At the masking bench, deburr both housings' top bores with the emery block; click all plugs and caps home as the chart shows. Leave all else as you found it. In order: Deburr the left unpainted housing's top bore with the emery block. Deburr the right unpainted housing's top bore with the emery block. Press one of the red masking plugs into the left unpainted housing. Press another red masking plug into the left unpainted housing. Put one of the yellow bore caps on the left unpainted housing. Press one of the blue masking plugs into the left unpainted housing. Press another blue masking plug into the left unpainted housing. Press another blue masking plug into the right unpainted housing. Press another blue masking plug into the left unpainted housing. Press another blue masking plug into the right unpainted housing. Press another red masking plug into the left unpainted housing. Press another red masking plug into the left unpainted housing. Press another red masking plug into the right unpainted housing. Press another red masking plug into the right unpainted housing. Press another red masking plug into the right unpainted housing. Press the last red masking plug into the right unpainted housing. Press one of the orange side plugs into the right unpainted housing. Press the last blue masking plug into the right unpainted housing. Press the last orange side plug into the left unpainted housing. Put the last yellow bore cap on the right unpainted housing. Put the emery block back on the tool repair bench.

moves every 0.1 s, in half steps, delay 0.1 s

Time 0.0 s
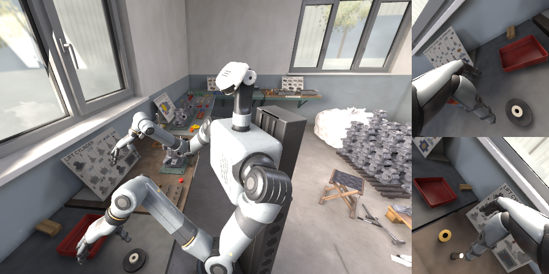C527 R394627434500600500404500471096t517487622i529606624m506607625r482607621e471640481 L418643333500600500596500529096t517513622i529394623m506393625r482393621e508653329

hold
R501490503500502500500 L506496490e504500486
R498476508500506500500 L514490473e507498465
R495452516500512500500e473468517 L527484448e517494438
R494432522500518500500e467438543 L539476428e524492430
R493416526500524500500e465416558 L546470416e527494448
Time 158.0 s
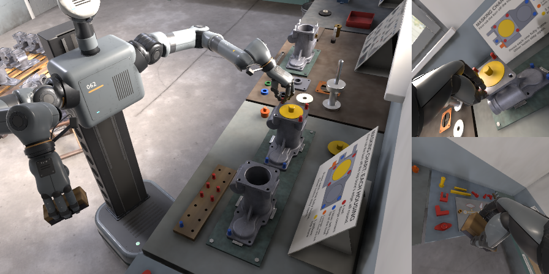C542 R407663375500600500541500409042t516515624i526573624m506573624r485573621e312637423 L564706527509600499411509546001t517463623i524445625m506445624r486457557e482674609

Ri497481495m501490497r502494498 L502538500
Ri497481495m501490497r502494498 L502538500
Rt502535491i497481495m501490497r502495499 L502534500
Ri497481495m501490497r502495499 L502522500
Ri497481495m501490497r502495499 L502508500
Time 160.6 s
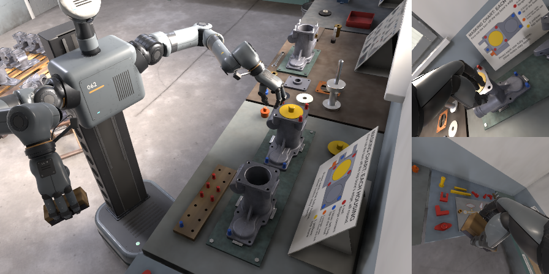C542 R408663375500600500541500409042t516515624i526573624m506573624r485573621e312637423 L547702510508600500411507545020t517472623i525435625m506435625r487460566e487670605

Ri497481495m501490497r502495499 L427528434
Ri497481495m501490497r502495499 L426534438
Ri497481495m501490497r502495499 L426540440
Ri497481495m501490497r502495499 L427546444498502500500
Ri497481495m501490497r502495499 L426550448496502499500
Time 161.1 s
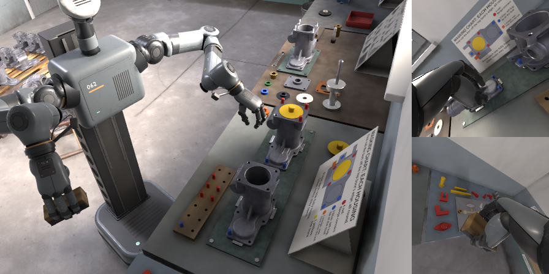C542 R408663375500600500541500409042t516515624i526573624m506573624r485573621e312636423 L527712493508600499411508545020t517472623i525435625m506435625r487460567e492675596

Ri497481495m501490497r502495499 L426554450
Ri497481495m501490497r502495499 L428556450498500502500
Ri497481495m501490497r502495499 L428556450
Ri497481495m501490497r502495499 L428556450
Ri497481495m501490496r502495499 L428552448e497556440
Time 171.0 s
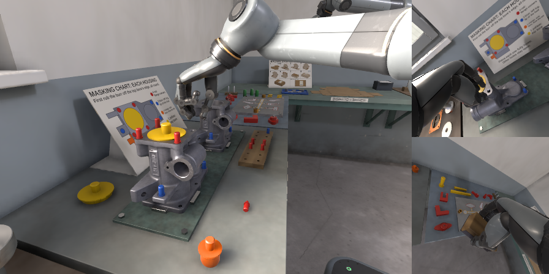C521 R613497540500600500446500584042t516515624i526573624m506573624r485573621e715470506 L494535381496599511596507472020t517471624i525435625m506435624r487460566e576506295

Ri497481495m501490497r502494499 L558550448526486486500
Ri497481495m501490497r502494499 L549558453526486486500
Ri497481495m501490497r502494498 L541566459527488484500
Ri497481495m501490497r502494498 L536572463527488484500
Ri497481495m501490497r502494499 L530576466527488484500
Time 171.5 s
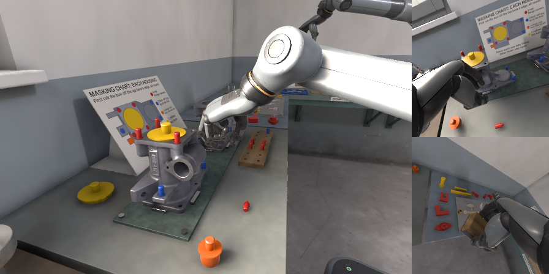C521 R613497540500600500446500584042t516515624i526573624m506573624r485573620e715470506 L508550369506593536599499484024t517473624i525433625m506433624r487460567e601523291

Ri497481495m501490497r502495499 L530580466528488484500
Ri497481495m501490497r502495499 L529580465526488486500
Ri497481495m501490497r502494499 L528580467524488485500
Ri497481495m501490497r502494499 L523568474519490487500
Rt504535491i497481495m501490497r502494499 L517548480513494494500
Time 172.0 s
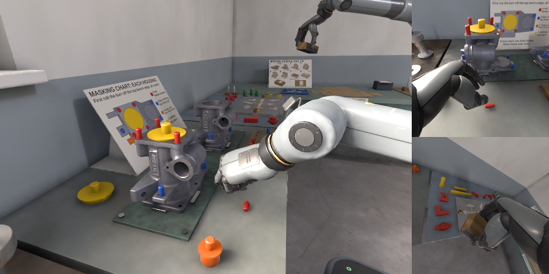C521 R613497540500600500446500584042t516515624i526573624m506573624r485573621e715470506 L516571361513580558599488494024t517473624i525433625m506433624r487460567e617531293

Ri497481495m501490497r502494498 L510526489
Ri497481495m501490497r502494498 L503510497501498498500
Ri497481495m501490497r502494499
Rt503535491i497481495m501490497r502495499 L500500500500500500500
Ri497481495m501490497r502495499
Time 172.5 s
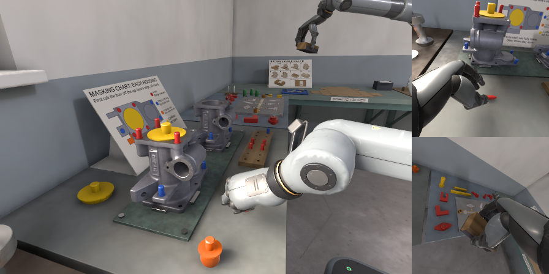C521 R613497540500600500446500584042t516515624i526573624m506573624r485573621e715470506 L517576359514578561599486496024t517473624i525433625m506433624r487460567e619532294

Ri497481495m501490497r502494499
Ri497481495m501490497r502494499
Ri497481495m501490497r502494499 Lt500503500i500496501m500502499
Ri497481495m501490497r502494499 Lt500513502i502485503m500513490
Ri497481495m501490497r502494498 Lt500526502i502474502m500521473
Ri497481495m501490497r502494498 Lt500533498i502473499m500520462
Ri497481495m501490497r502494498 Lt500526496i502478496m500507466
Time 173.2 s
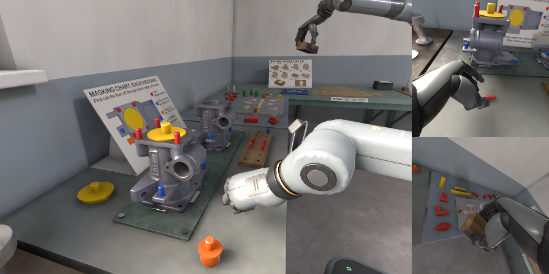C521 R613497540500600500446500584042t516515624i526573624m506573624r485573621e715470506 L517576359514578561599486496045t517493626i527412627m506452604r487460567e619532294

Ri497481495m501490497r502495499 Lm500502482
Ri497481495m501490497r502495499 Lm500501493
Ri497481495m501490497r502495499 Lm500501496
Ri497481495m501490497r502495499 Lt501499500i500504501
Ri497481495m501490497r502495499 L502502507t500494502i499512502
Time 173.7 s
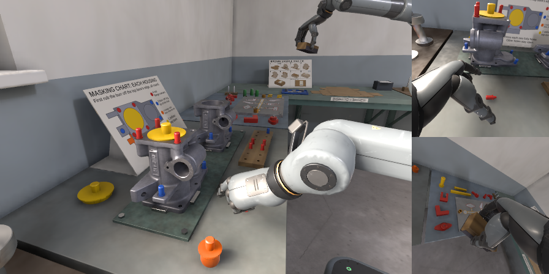C521 R613497540500600500446500584042t516515624i526573624m506573624r485573620e715470506 L517576359514578561599486496070t516513622i529395624m506457576r487460567e619532294

Ri497481495m501490497r502495499 L505506516t500489502i498516501
Ri497481495m501490497r502494499 L506512527500498500500t500485501i499512500
Ri497481495m501490497r502494499 L506516532t500488500i499510499
Rt502535491i497481495m501490497r502494499 L505518523t500491500i499511500
Ri497481495m501490497r502494499 L503520509t500490500i499512500
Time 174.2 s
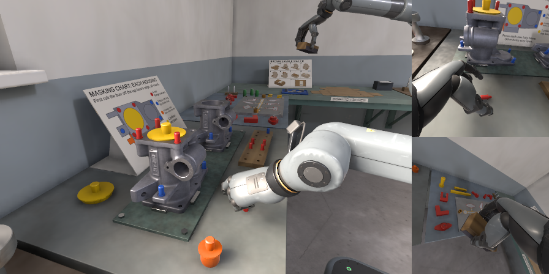C521 R613497540500600500446500584042t516515624i526573624m506573624r485573621e715470506 L519579365513578562599486496044t517496624i527415625m506456575r487460567e619535296

Ri497481495m501490497r502494498 L500516500t500489500i499512500
Ri497481495m501490497r502494498 Lt500491500i499512500
Rt503535491i497481495m501490497r502494498 Lt500492500i500505500
Ri497481495m501490497r502495499 Lt500493500i500505500
Ri497481495m501490497r502495499 Lt500491500
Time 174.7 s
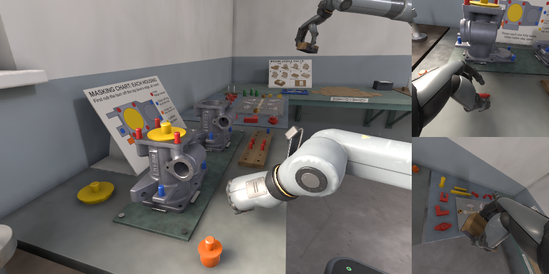C521 R613497540500600500446500584042t516515624i526573624m506573624r485573620e715470506 L519581365513578562599486496023t517483624i525431625m506456575r487460567e619536296

Ri497481495m501490497r502495499 Lt500499499i500505499m500500499
Ri497481495m501490497r502494499 Lt500494498i499508498m500500497r500500498
Ri497481495m501490497r502494499 L500506500500502500500t500499500i500499500m500499500r500499500
Ri497481495m501490497r502494499 L498518499500504500500t500495500i500501500m500499500r500500499
Ri497481495m501490497r502494499 L498526499500506500500t501493499i500504499m500500498r500500498
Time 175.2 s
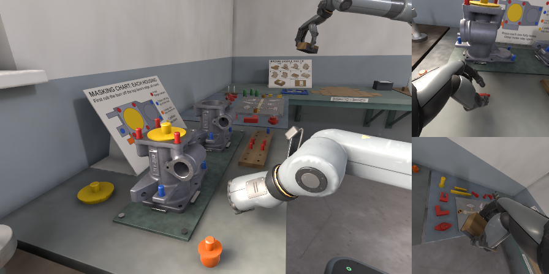C521 R613497540500600500446500584042t516515624i526573624m506573624r485573621e715470506 L519582365514578561599486495013t517475623i525436624m506456574r487460566e618536297

Ri497481495m501490497r502494499 L499526497t500501500i500498500m500500501r500500501e492498497
Ri497481495m501490497r502494498 L501524498t499501501i500496501e494500498
Ri497481495m501490497r502494498 L500522500t499502501m500500502
Ri497481495m501490497r502494499 L500516500
Ri497481495m501490497r502495499
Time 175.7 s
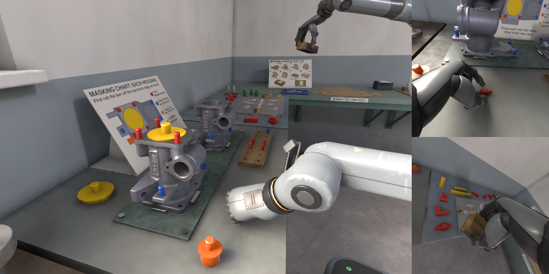C521 R613497540500600500446500584042t516515624i526573624m506573624r485573620e715471506 L518588365515578561599486493012t517474624i525435625m506456575r487460567e617536296

Ri497481495m501490497r502495499 Li500499500
Ri497481495m501490497r502494499 Lt500496500i500502500
Ri497481495m501490497r502494499 Lt500494500i500504500
Ri497481495m501490497r502494499
Ri497481495m501490497r502494498 Lt499494499i499505500
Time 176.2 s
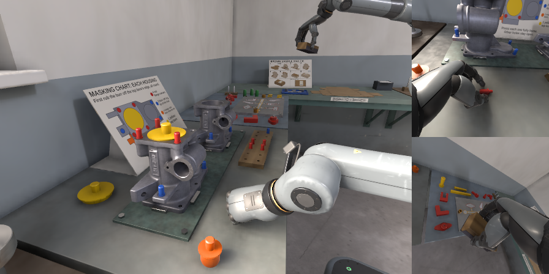C521 R613497540500600500446500584042t516515624i526573624m506573624r485573621e715471506 L518588365515578561599486493009t518472624i525437625m506456575r487459567e617536297

Ri497481495m501490497r502494498 Lt499493499i500504500
Ri497481495m501490497r502494499 L499506502i500504500
Ri497481495m501490497r502495499 Li500505500
Ri497481495m501490497r502495499 Lt498494499i499505500
Ri497481495m501490497r502494499 Li500502500
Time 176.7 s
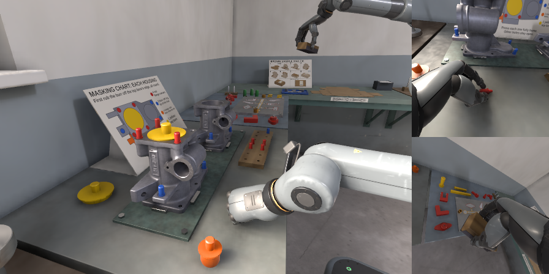C521 R613497540500600500446500584042t516515624i526573624m506573624r485573621e715471506 L519588365515578561599486493002t518468624i524443625m506456575r487459567e617536297

Ri497481495m501490497r502494499 Lt499496499i500503499r500500499
Ri497481495m501490497r502494499 Lt499492497i499507497m500500497r500500497
Ri497481495m501490497r502494498 Lt499490497
Ri497481495m501490497r502494498 Li499507497m500500497r500500497
Rt504535491i497481495m501490497r502494499 Lm500500497r500500497
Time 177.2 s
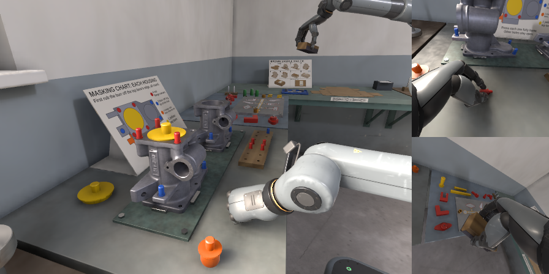C521 R613497540500600500446500584042t516515624i526573624m506573624r485573620e715471506 L519588365515578561599486493001t518468624i524445625m506456572r487459564e617536297

Ri497481495m501490497r502495499 Lm500500497r500500497
Ri497481495m501490497r502495499 Lm500500497r500500497
Rt503535491i497481495m501490497r502494499 L499506497m500500497r500500497
Ri497481495m501490497r502494499 L499504497
Ri497481495m501490497r502494499 L499494497m500500497r500499498
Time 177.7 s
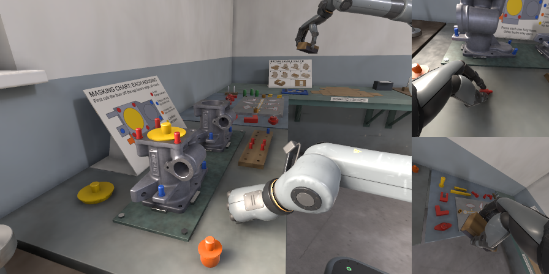C521 R613497540500600500446500584042t516515624i526573624m506573624r485573621e715471506 L519588365515578561599486493001t518468624i524445624m506456567r487459559e617536297

Ri497481495m501490497r502494498 L499482497
Ri497481495m501490497r502494498 L500472500t502492498i500506498m500500497r500499498
Ri497481495m501490497r502494499 L502472501t503495499i500504499m500500499r500499500
Ri497481495m501490497r502495499 L502482501i500503499m500500501r500500501
Ri497481495m501490497r502495499 L500494500i500504499m500500503r500500503
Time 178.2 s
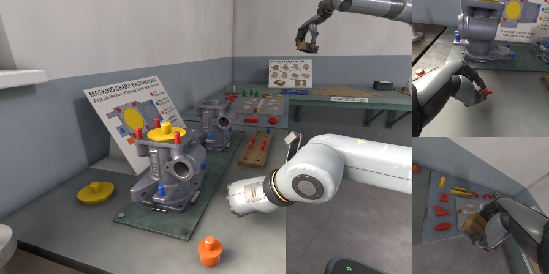C521 R613497540500600500446500584042t516515624i526573624m506573624r485573621e715471506 L519583365515578561599486493000t517466624i524444625m506456565r487458558e618535295

Ri497481495m501490497r502494499 Lm500500503
Ri497481495m501490497r502494499
Ri497481495m501490497r502494499 L501500503
Ri497481495m501490497r502494498 L506496515497502503500
Ri497481495m501490497r502494498 L509492528489502507500
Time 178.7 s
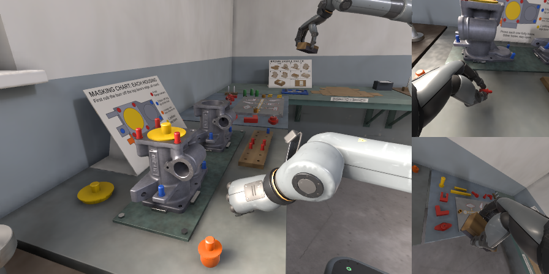C521 R613497540500600500446500584042t516515624i526573624m506573624r485573621e715471506 L519583365515578561599486493000t518466624i524443625m506456568r487458560e617535295

Ri497481495m501490497r502494499 L513490542482504511500
Ri497481495m501490497r502495499 L516488554474504514500
Ri497481495m501490497r502495499 L514486558471504518500
Ri497481495m501490497r502494499 L513486557470506520500
Ri497481495m501490497r502494499 L511488554470506520500i499506498m500500501r500501501
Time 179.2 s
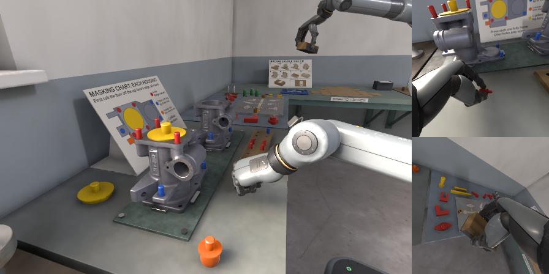C521 R613497540500600500446500584042t516515624i526573624m506573624r485573621e715471506 L522580379505592540600499491000t518466624i524443625m506456568r487458560e615542301

Ri497481495m501490497r502494499 L509490554468506519500t501494499i499507498m500501500r500501500
Ri497481495m501490497r502494498 L506490551468506519500i499508497m500500499r500500499
Ri497481495m501490497r502494498 L502490549471506518500t502492498m500500498r500499498
Ri497481495m501490497r502494498 L502492549471506518500t502491497i499508496m500500498r500499498
Ri497481495m501490497r502495499 L502492549470506520500i499508497m500500497r500499498
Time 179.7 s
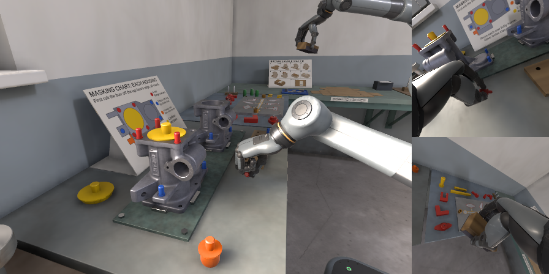C521 R613497540500600500446500584042t516515624i526573624m506573624r485573620e715471506 L523578392489599512598513484000t518466624i524444625m506456566r487458559e604548309

Ri497481495m501490497r502495499 L502494549470506520500r500499498
Ri497481495m501490497r502495499 L505494548469506517500t502492498m500499498e442512542
Ri497481495m501490497r502494499 L507494549469506517500e444510547
Ri497481495m501490497r502494499 L509494547471506518500e451512551
Ri497481495m501490497r502494499 L513496549471506518500e456514555
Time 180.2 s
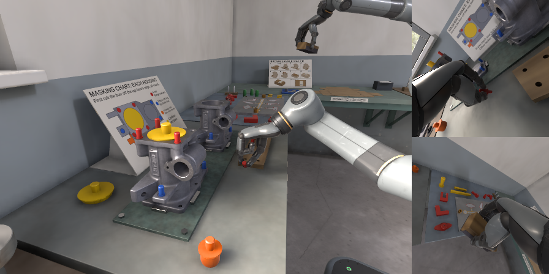C521 R613497540500600500446500584042t516515624i526573624m506573624r485573621e715470506 L524576404472595485594524474000t518466624i524444625m506455564r486457557e590552321

Ri497481495m501490497r502494499 L518496548468506519500e462512557
Ri497481495m501490497r502494499 L523496546470504520500e468512557
Ri497481495m501490497r502494498 L527496545471504518500e472510558
Ri497481495m501490497r502494498 L530496544469506517500
Ri497481495m501490497r502494498 L534496543469506517500
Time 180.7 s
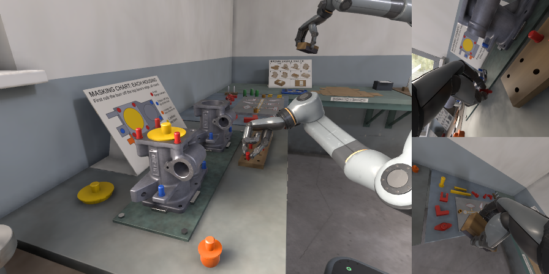C521 R613497540500600500446500584042t516515624i526573624m506573624r485573620e715470506 L529574415457582463588530463000t518466624i524444625m506455564r486457557e583555333

Ri497481495m501490497r502495499 L538498542471506518500
Ri497481495m501490497r502495499 L541498541471506518500e514520559
Ri497481495m501490497r502495499 L538498536476504515500e533526553
Ri497481495m501490497r502495499 L535500529481504513500t502493498i499507497e537522542
Ri497481495m501490497r502495499 L522514516489502507500t501496499i499505498m500500501r500501501e535516520
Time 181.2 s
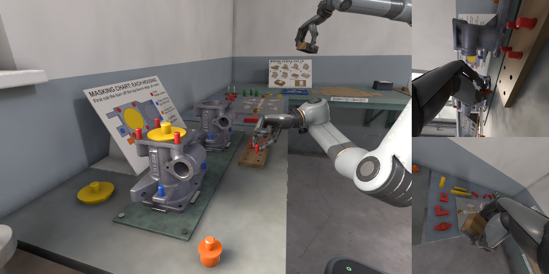C521 R613497540500600500446500584042t516515624i526573624m506573624r485573620e715471506 L539573425442561446580533450000t518466624i524444625m506455564r486457557e586560351

Ri497481495m501490497r502494499 L507526504m500501503r500501502e536514506
Ri497481495m501490497r502494499 L501520498m500501504r500501503e523508499
Ri497481495m501490497r502494499
Rt502535491i497481495m501490497r502494499
Ri497481495m501490497r502494498
Ri497481495m501490497r502494498 L498502499
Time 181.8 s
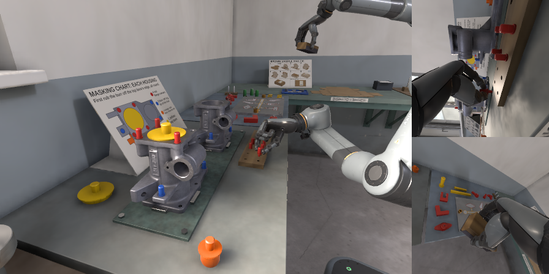C521 R613497540500600500446500584042t516515624i526573624m506573624r485573621e715471506 L540576426442560445580532450000t518467624i524444625m506456568r487458560e591562352

Rt503535491i497481495m501490497r502494498 L499508497498500499500
Ri497481495m501490497r502495499 L499514497
Ri497481495m501490497r502495499 L499512497498500499500
Ri497481495m501490497r502495499 L501510498
Ri497481495m501490497r502494499 L500510500
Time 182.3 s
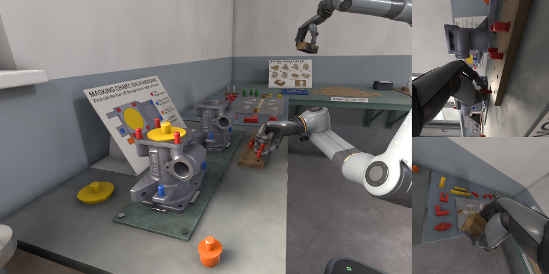C521 R613497540500600500446500584042t516515624i526573624m506573624r485573620e715471506 L540579425442559444580531450000t518467624i524444625m506456568r487458560e591562351

Ri497481495m501490497r502494499 L500510500
Ri497481495m501490497r502494499 L500508500
Ri497481495m501490497r502494499 L500508500
Ri497481495m501490497r502494499 L500510500
Ri497481495m501490497r502494498 L501510498
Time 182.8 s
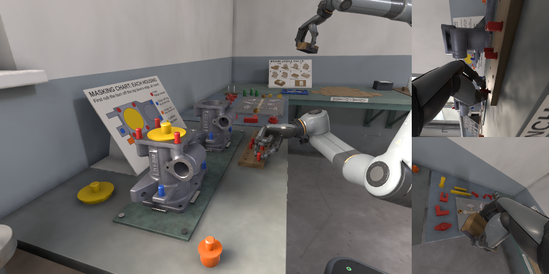C521 R613497540500600500446500584042t516515624i526573624m506573624r485573621e715471506 L540582426442559444580531449000t518467624i524444625m506456568r487458560e591562351

Ri497481495m501490497r502494498
Ri497481495m501490497r502494499
Ri497481495m501490497r502495499 L500500500
Ri497481495m501490497r502495499
Ri497481495m501490497r502494499 Lt501496499i500503499m500500501r500500501
Ri497481495m501490497r502494499 Lt500499500i500501500
Ri497481495m501490497r502494499 Lt500501500i500499500m500500499r500500499
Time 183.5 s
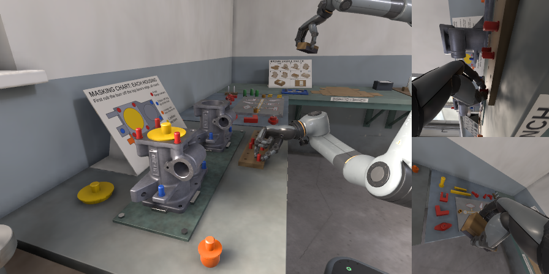C521 R613497540500600500446500584042t516515624i526573624m506573624r485573621e715471506 L540583425442559444580531449001t518467624i524443625m506456568r487458561e591562351

Ri497481495m501490497r502494498 Lt500501500i500499500m500500499r500500499
Ri497481495m501490497r502494498 Lt500502500i500498500
Ri497481495m501490497r502494499 Lt500503500i500498500
Ri497481495m501490497r502495499 Lt500505500i501494500m500500501r500500501
Ri497481495m501490497r502495499 Lt500507500i501491500m500500504r500501504
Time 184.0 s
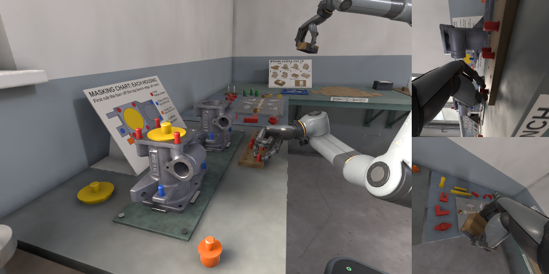C521 R613497540500600500446500584042t516515624i526573624m506573624r485573621e715471506 L540583425442559444580531449005t518470624i525441625m506456567r487458560e591562351

Ri497481495m501490497r502494499 Li501492500m500500506r500501505
Ri497481495m501490497r502494499 Lm500500505r500501505
Ri497481495m501490497r502494499 Lt499502500m500500503
Ri497481495m501490497r502494498 Lt499500500
Ri497481495m501490497r502494498 Lm500500501
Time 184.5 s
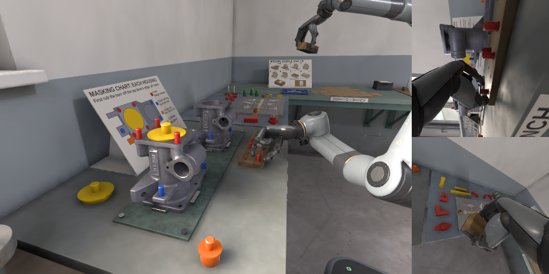C521 R613497540500600500446500584042t516515624i526573624m506573624r485573621e715471506 L540583425442559444580531449015t517476624i525432625m506456574r487460566e591562351

Ri497481495m501490497r502494499
Ri497481495m501490497r502495499
Ri497481495m501490497r502495499
Ri497481495m501490497r502494499
Rt504535491i497481495m501490497r502494499 L500498500
Ri497481495m501490497r502494499 L500490500
Ri497481495m501490497r502494498 L500480500
Ri497481495m501490497r502494498 L500466500
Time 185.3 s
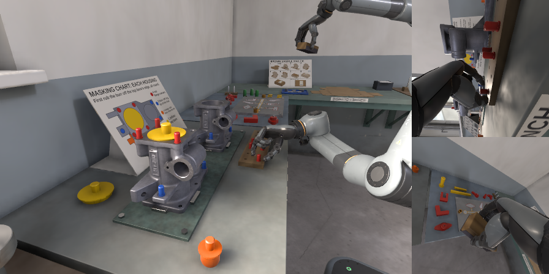C521 R613497540500600500446500584042t516515624i526573624m506573624r485573621e715471506 L540582426442559444580531449015t516476624i525432625m506456575r487460566e591562351

Ri497481495m501490497r502494499 L500458500e505502504
Ri497481495m501491497r502495499 L500464500e513504504
Ri497481495m501491497r502495499 L501476498e516504503
Ri497481495m501490497r502494499 L501486498e509504503
Ri497481495m501490497r502494499
